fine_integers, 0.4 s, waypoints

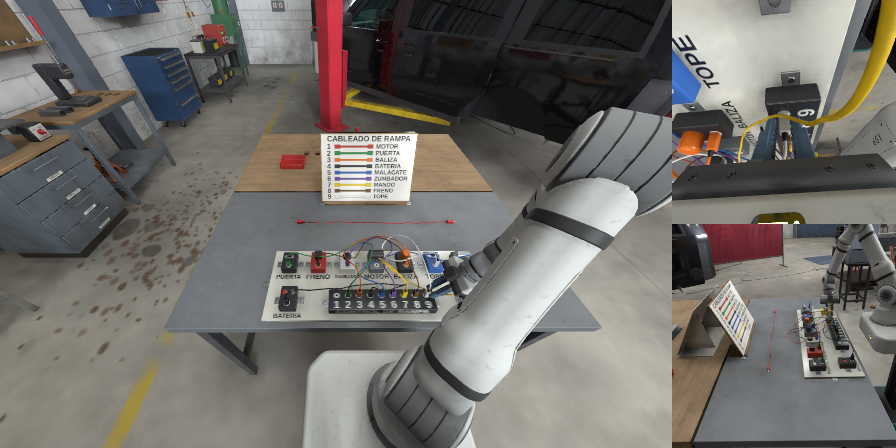R 343 -153 910, -1 55 -84, -100 0 1, 18. Base. Head 0 46. Camera 4 150 1561, 70 0 -72, 0 -100 0
34273,-15337,91048,-18952,18970,5715,1776,0,0,0,-14,8008

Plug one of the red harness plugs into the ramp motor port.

36677,-18843,101028,-19102,19137,5468,2376,3,2,-2,-12,8000
